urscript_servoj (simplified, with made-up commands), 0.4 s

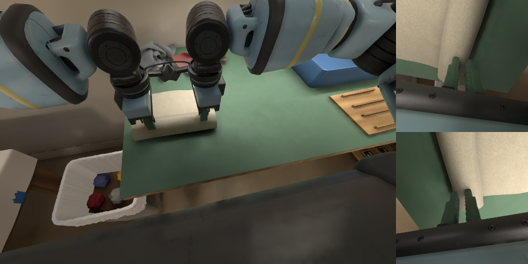R joints 131 28 -93 108 96 -88 -9, 469 -84 64, 0 0 -100, 100 -2 0, 12. L joints 125 24 -86 106 92 -94 -9, 470 62 64, 0 0 -100, -100 0 0, 12. Torso joints 307. Base. Head -12 58. Camera 212 -14 393, 52 -11 -85, -21 -98 0
right: servoj([2.2861, 0.4866, -1.6308, 1.8859, 1.6832, -1.5349, -0.1571])
right: rq_move(227)
left: servoj([2.1750, 0.4207, -1.5003, 1.8460, 1.6071, -1.6438, -0.1487])
left: rq_move(227)
set_torso([0.307])
set_base([0.000, 0.000, 0.0000])
set_head([-0.2104, 1.0109])

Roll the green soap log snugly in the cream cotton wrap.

right: servoj([2.2754, 0.4663, -1.6285, 1.8017, 1.6767, -1.5424, -0.2211])
left: servoj([2.1687, 0.4025, -1.5010, 1.7601, 1.5953, -1.6447, -0.2176])
set_head([-0.2094, 1.0095])
